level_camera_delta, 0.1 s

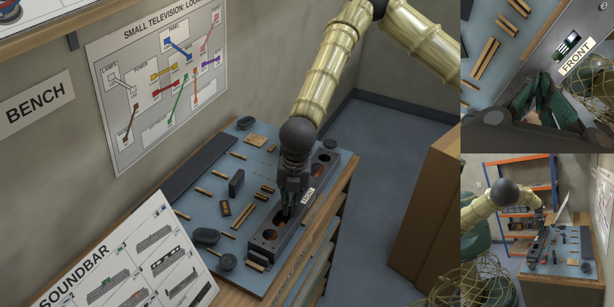R 154 809 791, 0 100 0, 99 0 -17, 7. Base. Camera 897, 0 62 78, 100 1 0

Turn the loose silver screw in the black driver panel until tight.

R499500500500501500493 B500500500
